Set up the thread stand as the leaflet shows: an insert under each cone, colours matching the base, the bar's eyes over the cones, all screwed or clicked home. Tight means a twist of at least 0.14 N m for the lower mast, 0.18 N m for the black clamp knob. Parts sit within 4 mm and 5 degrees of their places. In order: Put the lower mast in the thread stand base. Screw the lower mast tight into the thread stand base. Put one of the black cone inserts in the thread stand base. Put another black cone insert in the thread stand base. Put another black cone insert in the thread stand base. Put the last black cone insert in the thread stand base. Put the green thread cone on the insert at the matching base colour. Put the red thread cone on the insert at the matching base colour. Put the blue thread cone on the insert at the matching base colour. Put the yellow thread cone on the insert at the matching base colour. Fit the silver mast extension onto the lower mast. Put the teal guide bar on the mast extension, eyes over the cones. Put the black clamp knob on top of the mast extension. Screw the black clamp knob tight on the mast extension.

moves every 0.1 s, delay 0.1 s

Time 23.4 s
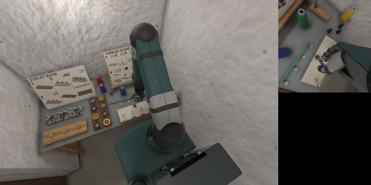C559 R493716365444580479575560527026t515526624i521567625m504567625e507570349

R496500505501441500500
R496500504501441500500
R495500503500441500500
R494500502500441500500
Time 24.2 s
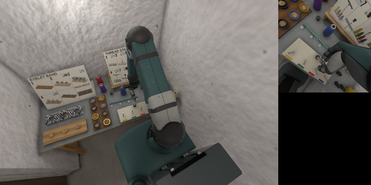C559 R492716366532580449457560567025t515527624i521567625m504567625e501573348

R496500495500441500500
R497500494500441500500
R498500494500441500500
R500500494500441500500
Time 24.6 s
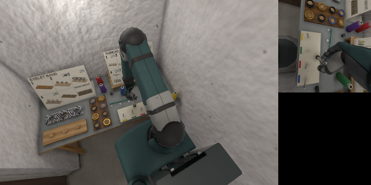C559 R491716365560580493421560509025t515527624i521567625m504567625e495572346

R502500494500441500500
R503500494500440500500
R504500495500441500500
R504500496500441500500
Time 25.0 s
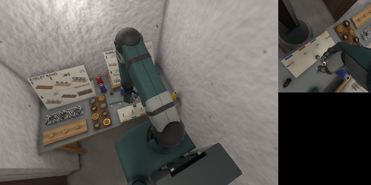C559 R492716364543580543443560444025t515527624i521567625m504567625e493571344

R505500497499440500500
R506500498499440500500
R506500499500445500500
R504500500500466500500
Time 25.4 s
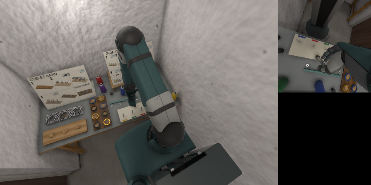C559 R492716364495580560506560420026t515527624i521567625m504567625e495569344

R501500500500488500500
R500500499500498500500
hold
hold
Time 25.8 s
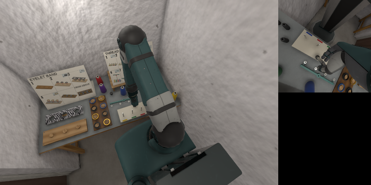C559 R492716364489580559515560422026t516526624i521567625m504567625e496569344

R500500500
hold
Rt499500500i500495500m500495500
hold
Ri500495500m500495500
Ri500495500m500495500
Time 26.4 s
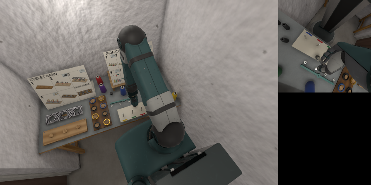C559 R492716364489580559515560421021t515526624i521563625m504563625e496569344

Ri500495500m500495500
Ri500499500m500495500
Rm500495500
Rt500501500m500494500
Rm500493499
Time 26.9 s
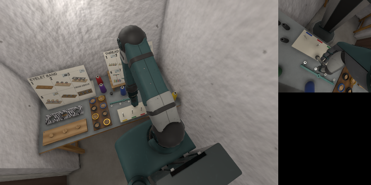C559 R492716364489580559515560421019t515525625i521561626m504558626e496569344

Rt500503500i500498500m500498499
Rt500509498i500494498m500498498
Rt501515496i499490497m500496497
Rt501515496
Rt500510498i499492497
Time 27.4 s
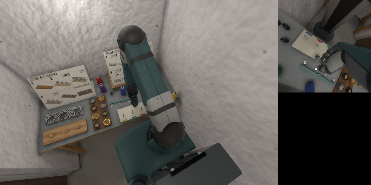C559 R492716364489580559515560421014t516529624i521560626m504555625e496569344

R498500500501513500500t500510498i499490497m501496498
R496500500501537500500t500512497i499489496m501495498
R494500501501553500500t501514496i499488496
R494500502501559500500
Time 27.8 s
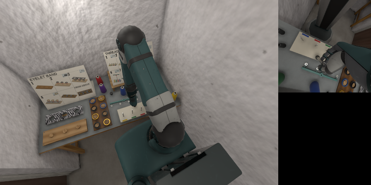C559 R492716364511580559487560421014t515529624i521560626m504555625e493570343

R495500503501560500500
R496500505501559500500t500513497
R497500505501559500500
R498500506501560500500
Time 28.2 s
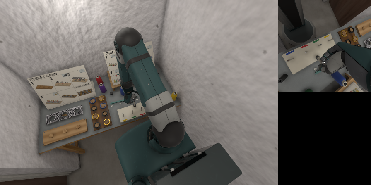C559 R492716365553580528431560460013t516529624i521561626m504555625e493572344

R500500506501560500500
R501500506501559500500
R503500506501559500500
R504500506500559500500
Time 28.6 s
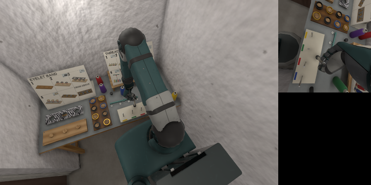C559 R491716365556580477426560530014t515529624i521561626m504555626e497573347

R505500505500559500500
R506500503500559500500
R507500502499559500500
R508500501499560500500
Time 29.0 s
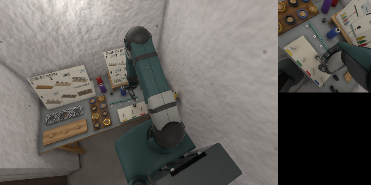C559 R492716366517581443477559577013t515530624i521561626m504555626e503572349

R507500499499560500500
R507500498499559500500
R506500496498559500500
R505500495498559500500
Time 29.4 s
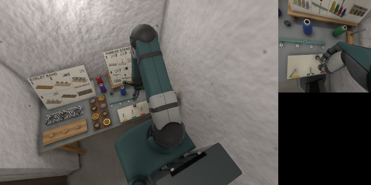C559 R493716366466580452545559567013t515530624i521561626m504555625e507571349

R504500494499559500500
R503500493499559500500
R501500493499559500500
R500500493499559500500
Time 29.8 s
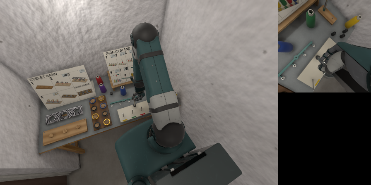C559 R493716365440580496579560507013t515529624i521561626m504555625e506569348

R498500493499559500500
R497500494499560500500
R497500495500546500500t500506499i499494498m500498499
R498500497500522500500t501500500i500501500m500501500
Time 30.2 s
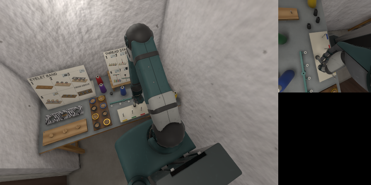C559 R493716364458580542556560443013t515529624i521561626m504555625e500569346

Rt500498500i500502500m500502500
Rt500496500i500505500m500505500
Rt500495500i500507500m500511500
R500500500501500500500t500495500m500512500
